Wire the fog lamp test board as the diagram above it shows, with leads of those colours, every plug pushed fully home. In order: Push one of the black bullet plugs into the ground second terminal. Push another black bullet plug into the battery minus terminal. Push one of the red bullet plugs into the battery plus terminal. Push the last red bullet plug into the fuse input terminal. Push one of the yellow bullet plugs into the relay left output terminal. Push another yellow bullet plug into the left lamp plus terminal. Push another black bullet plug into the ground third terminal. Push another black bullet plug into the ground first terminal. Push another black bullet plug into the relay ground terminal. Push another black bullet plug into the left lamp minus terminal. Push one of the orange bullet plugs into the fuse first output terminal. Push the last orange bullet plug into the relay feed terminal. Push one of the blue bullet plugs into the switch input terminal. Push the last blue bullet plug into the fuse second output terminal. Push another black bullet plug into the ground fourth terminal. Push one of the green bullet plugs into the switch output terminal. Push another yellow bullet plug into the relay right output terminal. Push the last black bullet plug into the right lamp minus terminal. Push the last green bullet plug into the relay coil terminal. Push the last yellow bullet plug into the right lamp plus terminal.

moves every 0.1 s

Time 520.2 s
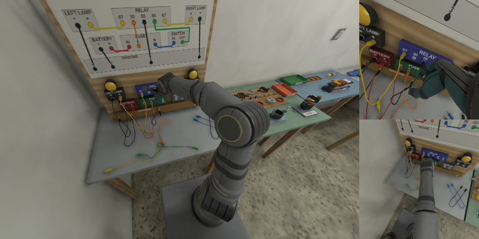C549 R470606376463593497492500600017t513519605i513560605m505537562e535550288 E485548

R513504496500474502500
R513504496499474503500
R514504496499474504500
R514505496499474505500
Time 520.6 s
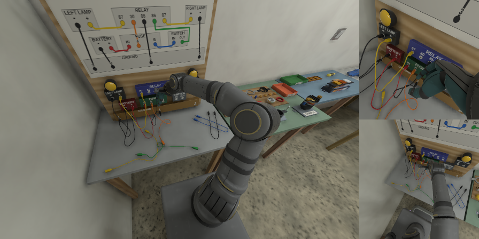C549 R473608374463592486465500594017t513519605i513560605m505537562e547554294 E485548

R514506496498474506500
R514507495497475506500
R514508495497475505500
R513509494497475504500
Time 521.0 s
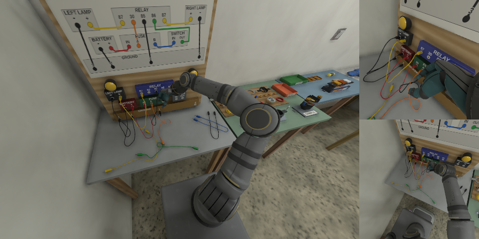C549 R478610372463589473441500580017t513519605i513560605m505537562e558564302 E485548

R512510494496474504500
R510511493496474504500
R509512492495474504500
R508513491496475503500
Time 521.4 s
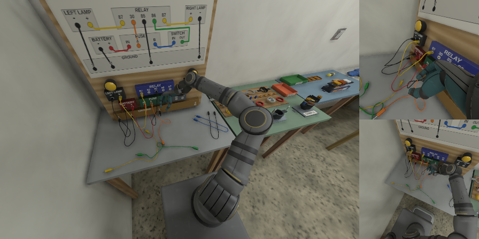C549 R481613369469586460420500560017t513519605i513560605m505537562e563574309 E485548

R507515490495475503500
R506516489495475502500
R504517488495475502500
R503519487495475502500
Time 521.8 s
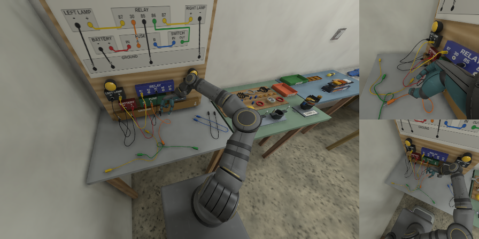C549 R483618366479583448407500537017t513519605i513560605m505537562e561583316 E485548

R501521486495475502500
R500523484495474501500
R498525482496474501500
R496527480496474500500e480523516
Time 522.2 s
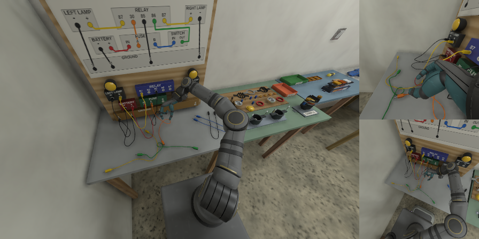C549 R484625360494580440400499509017t513519605i513560605m505537562e556590322 E485548

R494529479496475500500
R492531478496475499500
R491533478496475499500
R491535479496474499500
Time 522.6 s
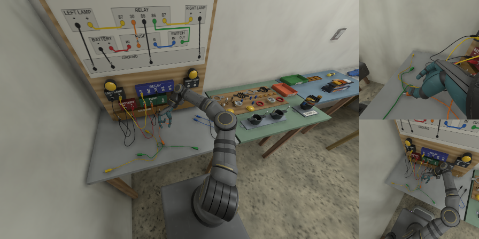C549 R482635353511577438402500482017t513519605i513560605m505537562e549597326 E485548

R489540482496474499500
R488543486496475499500
R488544495497480499500
R488541502499485499500
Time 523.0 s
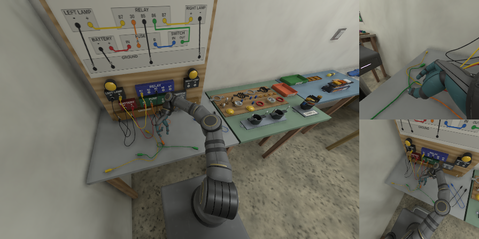C549 R479649350528574439410499457017t513519605i513560605m505537562e537604330 E485548

R490533507500491499500
R492525507500494500500
R496515505
hold
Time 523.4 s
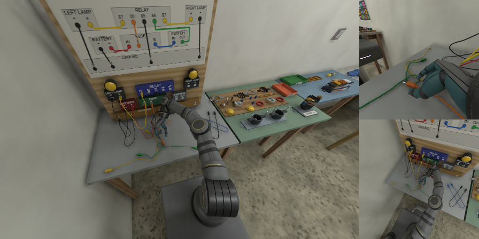C549 R476657352532574441413499451017t513519605i513560605m505537562e527611330 E485548

hold
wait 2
R500500499501500499500t500501500
R500500497i500499500
R500501494501499499500
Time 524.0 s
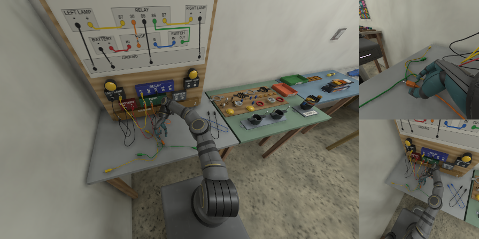C549 R476657351533574442413500451016t513520605i513560605m505537562e526611330 E485548

R499501491
R499503489
R499506488500499500500
R500511490
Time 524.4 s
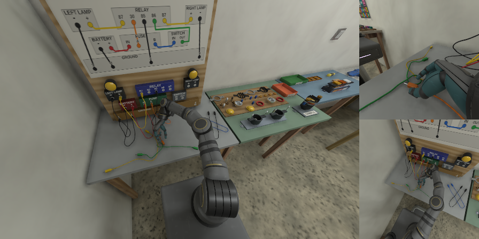C549 R476658348534574443413501450015t513520605i513559605m505537562e529610330 E485548

R500514493
R500515496
R500512498
R500508499
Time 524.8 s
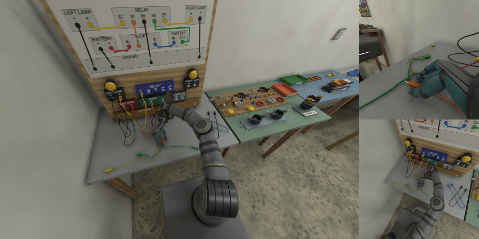C549 R476663347534574443414501449015t513520605i513559605m505537562e530612330 E485548

hold
hold
hold
Rt500506500i500495500
hold
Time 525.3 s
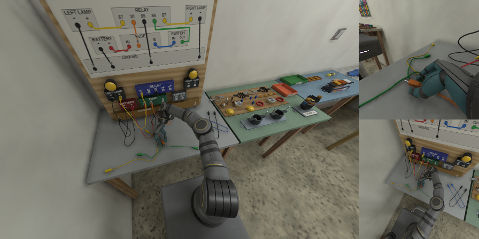C549 R476664347534574443414501449014t513521605i513558605m505537562e530612330 E485548

Ri500495500
Rt499506500i500495500
Rt499505500i500495500
Rt499506500i500494500
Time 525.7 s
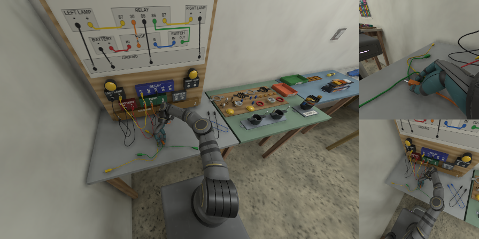C549 R476664346534574443414501449005t514527605i513553606m505537562e530612330 E485548

Rt499506500i500494500
Rt499501499i501493499
Rt500505498i501494498
Rt500511497i502490497m500500499
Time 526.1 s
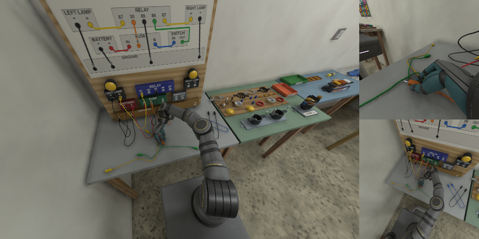C549 R476663346534574443414501449002t513528605i513550606m505537562e530612330 E485548

Rt500516495i502486495m500500497
Rt500517495i502484495
Rm500500497
Rm500500497
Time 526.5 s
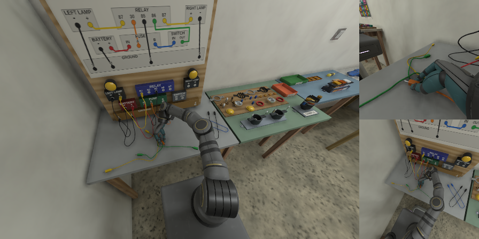C549 R476663347534574443414501450000t513530605i513549606m506537559e530612330 E485548

Ri503484494
Rt501516494m500500497
hold
hold
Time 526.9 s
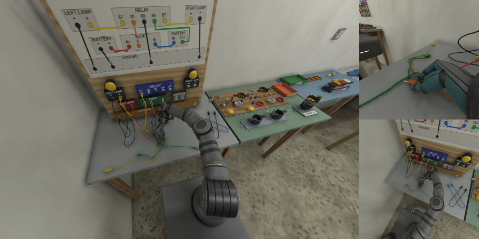C549 R476663347534575443414501450000t513530605i514549606m506537556e530612330 E485548

R501495500m500500498
R502488499e506497501
R503478498t501515496i502486495m500500498
R504471497t500511497i501489496m500501498
